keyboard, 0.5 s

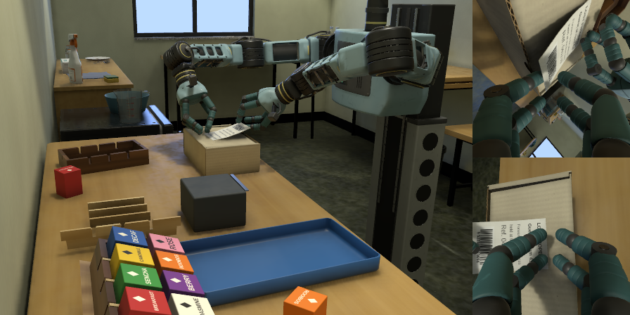R -88 328 1320, 34 83 -44, -92 20 -32, 9, tips 19 -13 131, 19 13 131, -19 9 130, -19 -12 131. L 26 315 1368, -74 58 35, -67 -71 -23, 14, tips 19 15 131, 19 -15 131, -19 -15 131, -19 15 131. Base. Camera 1234, 0 30 95, 100 -1 0

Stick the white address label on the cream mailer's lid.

R> r3 middle 0 3 0 L> a7 s2
